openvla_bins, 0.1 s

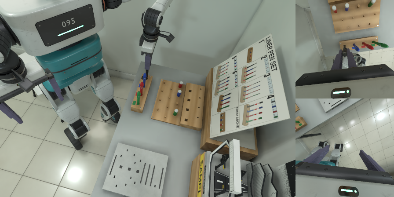R -357 30 618, -7 55 83, -75 52 -41, 128. L 1 -165 926, -7 56 83, -24 80 -56, 18. Base. Camera 817, 7 -55 -83

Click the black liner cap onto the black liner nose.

128 128 128 128 128 128 255 128 130 130 128 128 128 0 128 128 128
